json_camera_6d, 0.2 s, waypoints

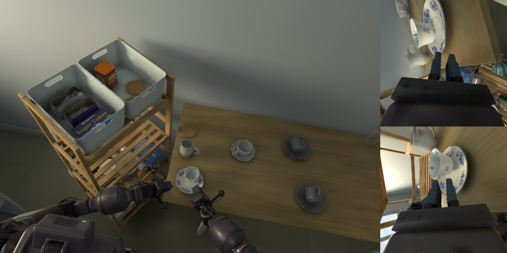R 34 315 1337, -27 -49 83, 53 64 55, 14. L -111 304 1364, 67 -3 74, -54 66 52, 14. Camera 1402, 9 -55 -83
{"right": {"position": [0.034, 0.315, 1.337], "rotation": [0.800, -0.594, -0.084, 0.533, 0.639, 0.554], "gripper": 0.014}, "left": {"position": [-0.111, 0.304, 1.364], "rotation": [0.500, 0.751, -0.431, -0.543, 0.660, 0.519], "gripper": 0.014}}

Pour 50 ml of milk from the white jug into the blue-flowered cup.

{"right": {"position": [0.037, 0.309, 1.339], "rotation": [0.602, -0.778, -0.181, 0.707, 0.413, 0.574], "gripper": 0.054}, "left": {"position": [-0.118, 0.305, 1.358], "rotation": [0.555, 0.724, -0.409, -0.525, 0.687, 0.503], "gripper": 0.014}}
